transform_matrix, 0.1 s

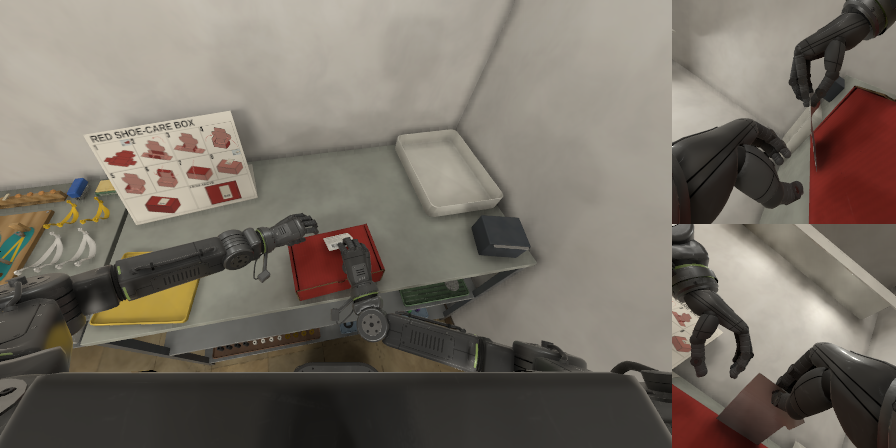R 429 -15 157, 84 27 -47, 46 8 88, 0, tips 13 34 103, 17 42 105, 4 43 104, -10 40 101, -23 40 91. L 474 76 137, 42 -39 -82, -32 78 -54, 30, tips 13 -18 104, 18 -61 105, 3 -60 105, -10 -61 102, -23 -63 92. Base. Head 0 56. Camera 124 1 713, 56 0 -83, 0 -100 0
right matrix: -0.277 0.462 0.842 0.429 0.959 0.082 0.271 -0.015 0.056 0.883 -0.466 0.157; gripper: 0.000; thumb: 0.013 0.034 0.103; index: 0.017 0.042 0.105; middle: 0.004 0.043 0.104; ring: -0.010 0.040 0.101; little: -0.023 0.040 0.091
left matrix: -0.849 -0.319 0.422 0.474 -0.488 0.779 -0.393 0.076 -0.204 -0.540 -0.817 0.137; gripper: 0.030; thumb: 0.013 -0.018 0.104; index: 0.018 -0.061 0.105; middle: 0.003 -0.060 0.105; ring: -0.010 -0.061 0.102; little: -0.023 -0.063 0.092
base: 0.000 0.000 0.000
head: -0.001 0.977

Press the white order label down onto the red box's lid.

right matrix: -0.277 0.463 0.842 0.416 0.959 0.082 0.271 -0.019 0.057 0.882 -0.467 0.138; thumb: 0.014 0.044 0.100; index: 0.017 0.034 0.102; middle: 0.004 0.039 0.102
left matrix: -0.853 -0.312 0.418 0.482 -0.479 0.786 -0.390 0.034 -0.207 -0.533 -0.820 0.134; index: 0.018 -0.060 0.105; middle: 0.003 -0.061 0.105
head: 0.002 0.976
